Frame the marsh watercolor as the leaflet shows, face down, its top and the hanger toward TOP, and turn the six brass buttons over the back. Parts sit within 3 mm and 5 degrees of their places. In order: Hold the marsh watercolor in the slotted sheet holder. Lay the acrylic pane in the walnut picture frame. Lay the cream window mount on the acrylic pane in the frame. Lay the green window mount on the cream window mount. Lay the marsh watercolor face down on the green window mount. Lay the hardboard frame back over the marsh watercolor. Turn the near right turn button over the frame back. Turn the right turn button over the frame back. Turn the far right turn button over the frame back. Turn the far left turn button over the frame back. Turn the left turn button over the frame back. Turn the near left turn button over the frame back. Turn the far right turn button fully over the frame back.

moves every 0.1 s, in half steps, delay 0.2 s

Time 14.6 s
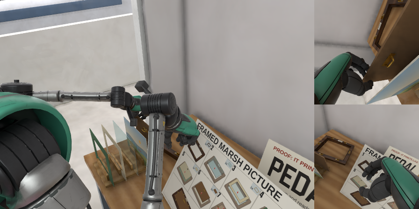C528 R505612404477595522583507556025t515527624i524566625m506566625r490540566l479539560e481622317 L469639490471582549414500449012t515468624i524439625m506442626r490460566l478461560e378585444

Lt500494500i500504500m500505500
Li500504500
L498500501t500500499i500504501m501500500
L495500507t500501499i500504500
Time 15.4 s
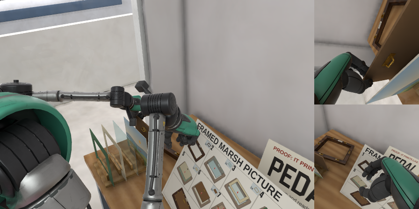C528 R505613404477595522583507556025t515527624i524566625m506566625r490540566l479539560e481622317 L468639491471582549414500449002t515463625i524446625m507447626r490460566l478461560e378585444

L477498538m499510495r500500497l501500497
L477498538r500500497
L479500534r500500497l501500498
L484498527r500500497l500500498
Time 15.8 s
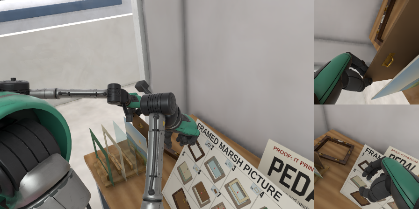C528 R505612404477595522583507556025t515527624i524566625m506566625r490540566l479539560e481622317 L464639499471582549414500449000t515461625i523446625m506447626r490460562l479461556e375583446

L490498516t501489496i500504498m500507496
L495498507t500496499i500501500m500503499r500500501l500500501
Lt500501500i500499500m500499500
L500498500t500501500i499499500
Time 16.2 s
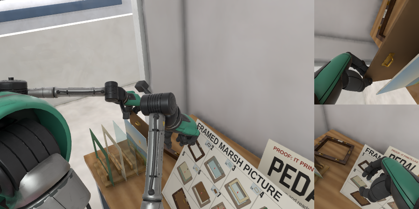C528 R505613404477595522583507556025t515527624i524566625m506566625r490540566l479539560e481622317 L461639503471582549414500449000t515461625i523446625m506447626r490460559l479461554e373583447

Lt500502500i500498500m500498500
Lt500502500i500497500m500498500
Lt500505500i500494500m500493500r500500501l500500501
Lt500509499i500489500m500489499r500500502l500500502
Li501491500l500500503
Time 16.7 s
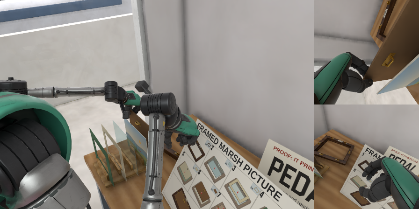C528 R505612404477595522583507556025t515527624i524566625m506566625r490540566l479539560e481622317 L461639504471582549414500449004t515464625i523444625m506445626r490460561l479461555e373583447

Li501495500r500500502l500500502
Lr500500502l500500502
hold
Lr500500502
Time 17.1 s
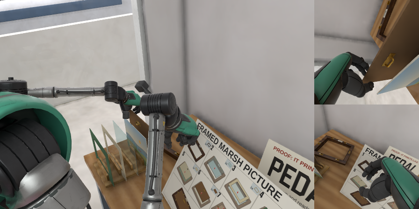C528 R505612404477595522583507556025t515527624i524566625m506566625r490540566l479539560e481622317 L461639504471582549414500449023t515472624i523434625m506434625r490460563l479461558e373583447

hold
L500496500
L499492498
L500484497
L503468495
L507450489
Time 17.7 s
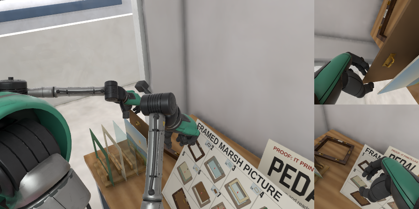C528 R505613404477595522583507556025t515527624i524566625m506566625r490540566l479539560e481622317 L461639503471582549414500449025t515473624i524434625m506433625r490460566l479461559e373583447

L509442474
L512444456
L517458430e505484503
L520474412e510490499
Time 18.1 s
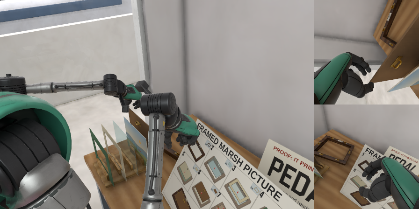C528 R505613404477595522583507556025t515527624i524566625m506566625r490540566l479539560e481622317 L462630501472582549414501449025t515473624i524434625m506433625r490460566l479461559e372580448

L521488398
L520496394
L519498399
L518500411
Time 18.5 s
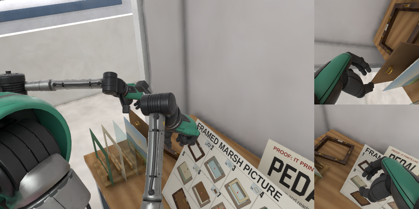C528 R505613404477595522583507556025t515527624i524566625m506566625r490540566l479539560e481622317 L465624485472582549414501449025t515473624i524434625m506433625r490460566l479461559e373578448

L514500436
L509500458
L503500482
hold
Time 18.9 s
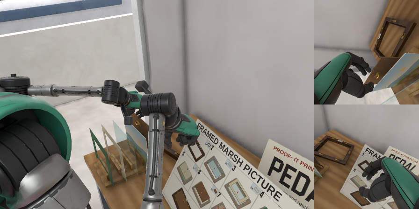C528 R505612404477595522583507556025t515527624i524566625m506566625r490540566l479539560e481622317 L469624468472582549414501449025t515473624i524434625m506433625r490460566l479461559e378580445

hold
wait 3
L498498501
hold
hold
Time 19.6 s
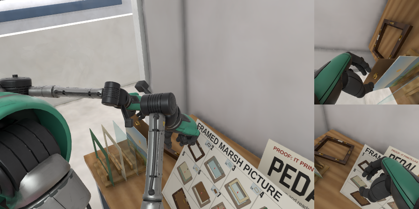C528 R505612404477595522583507556025t515527624i524566625m506566625r490540566l479539560e481622317 L469624464472582549414501449025t515473624i524434625m506433625r490460566l479461559e379581445

hold
L500508503
L497520505500500503500
L494538508e499508498
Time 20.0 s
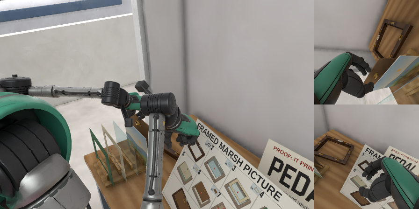C528 R505612404477595522583507556025t515527624i524566625m506566625r490540566l479539560e481622317 L469624465472582549414501449025t515473624i524434625m506433625r490460566l479461559e378581445

L493550511t500498500i500502500m500503500e496514498
L492556512t500496500i500504500m500505500e493518498
L492552509i500504500m500505500
L495536507t500497500i500504500m500505500
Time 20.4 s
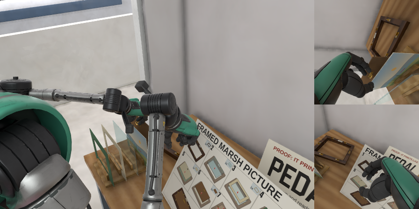C528 R505613404477595522583507556025t515527624i524566625m506566625r490540566l479539560e481622317 L468632466470582549414499449022t515472624i524435625m506435625r490460566l479461559e378582445

L497522503t500497500i500504500m500505500
L498510501t500497500i500504500m500505500
Lt500497500i500504500m500505500
Lt500497500i500505500m500505499
